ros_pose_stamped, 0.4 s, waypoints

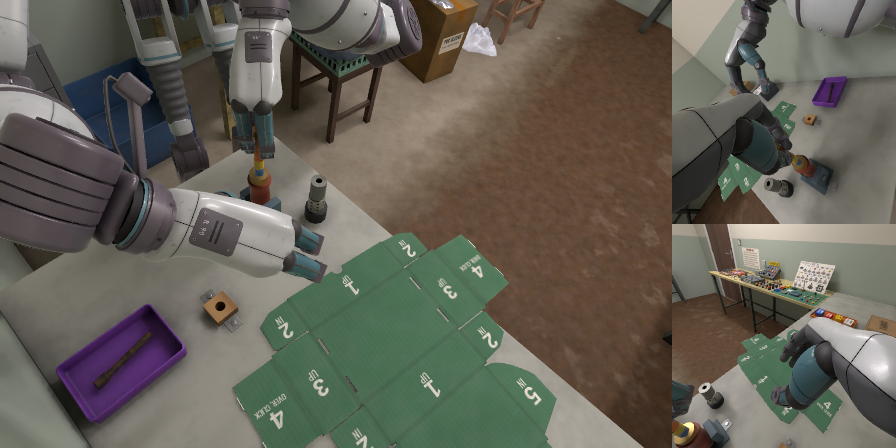R 750 -135 1038, -27 40 -88, 78 63 5, 50, tips 21 23 153, 30 93 155, 6 93 155. L 555 -79 1005, 5 -2 -100, -92 39 -5, 3, tips 21 -45 153, 29 -66 154, 5 -71 154. Base. Camera 999 -250 1491, -44 35 -83, 49 86 11
right_pose: {position: {x: 0.7503, y: -0.1350, z: 1.0382}, orientation: {x: -0.413, y: -0.876, z: -0.127, w: 0.213}}
right_gripper: {position: 0.0501}
right_thumb: {thumb_x: 0.0211, thumb_y: 0.0229, thumb_z: 0.1532}
right_index: {index_x: 0.0303, index_y: 0.0935, index_z: 0.1547}
right_middle: {middle_x: 0.0061, middle_y: 0.0932, middle_z: 0.1548}
left_pose: {position: {x: 0.5547, y: -0.0787, z: 1.0047}, orientation: {x: -0.553, y: 0.833, z: -0.019, w: 0.014}}
left_gripper: {position: 0.0033}
left_thumb: {thumb_x: 0.0210, thumb_y: -0.0446, thumb_z: 0.1528}
left_index: {index_x: 0.0294, index_y: -0.0661, index_z: 0.1541}
left_middle: {middle_x: 0.0051, middle_y: -0.0706, middle_z: 0.1541}
base: {forward: 0.0000, left: 0.0000, turn_left: 0.000}

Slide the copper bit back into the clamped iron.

right_pose: {position: {x: 0.7503, y: -0.1350, z: 1.0383}, orientation: {x: -0.413, y: -0.876, z: -0.127, w: 0.213}}
right_gripper: {position: 0.0504}
right_thumb: {thumb_x: 0.0213, thumb_y: 0.0226, thumb_z: 0.1532}
right_index: {index_x: 0.0302, index_y: 0.0942, index_z: 0.1544}
right_middle: {middle_x: 0.0061, middle_y: 0.0933, middle_z: 0.1548}
left_pose: {position: {x: 0.5557, y: -0.0789, z: 1.0047}, orientation: {x: -0.556, y: 0.831, z: -0.019, w: 0.014}}
left_gripper: {position: 0.0068}
left_thumb: {thumb_x: 0.0209, thumb_y: -0.0424, thumb_z: 0.1531}
left_index: {index_x: 0.0296, index_y: -0.0685, index_z: 0.1543}
left_middle: {middle_x: 0.0051, middle_y: -0.0716, middle_z: 0.1541}
base: {forward: 0.0000, left: 0.0001, turn_left: 0.000}
